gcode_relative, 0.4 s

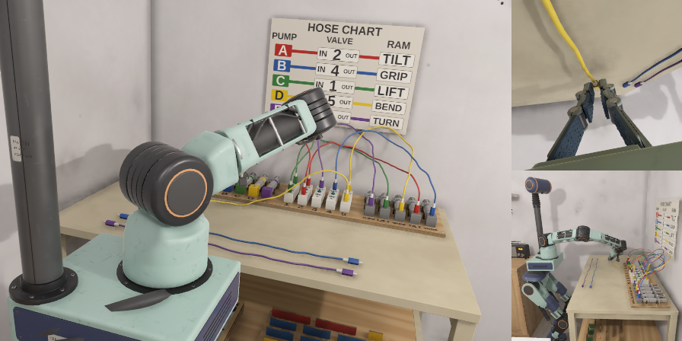R 530 215 843, -35 71 -61, -88 -47 -4, 13. Camera -521 -281 1295, 92 24 -31, 28 -96 7

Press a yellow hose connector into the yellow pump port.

G91 G1 X23.4 Y-23.6 Z85.0 A-11.4 B-14.4 C12.8 S7.1
